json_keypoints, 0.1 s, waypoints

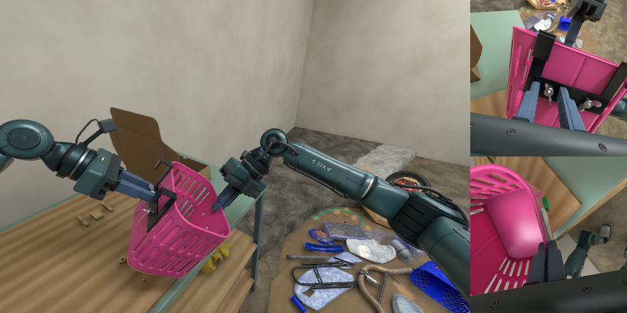R 481 -19 163, -16 68 -72, 15 -70 -70, 2. L 479 136 231, 15 -71 -69, -96 -28 8, 28. Base. Camera 121 -14 503, 87 -11 -48, -13 -99 0
{"right": {"points": [499.7, -100.7, 249.0, 479.4, -11.4, 170.6, 482.6, -27.0, 155.2]}, "left": {"points": [460.8, 220.7, 313.9, 455.9, 129.4, 232.6, 501.6, 142.6, 229.0]}, "base": [0.0, 0.0, 0.000]}

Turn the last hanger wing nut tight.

{"right": {"points": [500.3, -99.2, 249.4, 478.8, -10.1, 171.2, 482.0, -23.9, 157.2]}, "left": {"points": [459.8, 222.7, 314.4, 454.8, 131.4, 233.1, 500.5, 144.6, 229.5]}, "base": [-34.5, 35.4, 0.138]}
